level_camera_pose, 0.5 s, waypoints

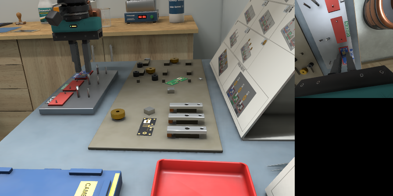R -174 191 681, 0 100 0, -100 0 8, 15. Camera 230, -2 38 92, 100 5 0
R457548420500600500400500508015

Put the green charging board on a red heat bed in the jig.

R494542414500600500415500552015
